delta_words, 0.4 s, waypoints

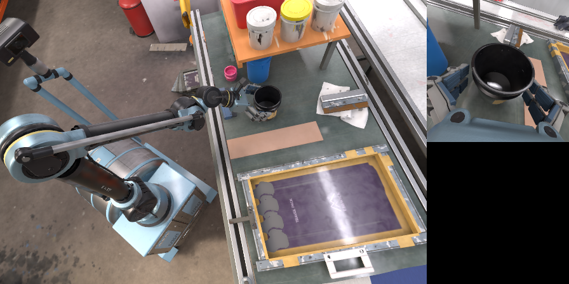R 79 816 526, 81 57 18, 22 0 -98, 120. Camera 893, -14 90 40, 99 15 0

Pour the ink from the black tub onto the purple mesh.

R right 20 down 21 away 4 tipaway 0
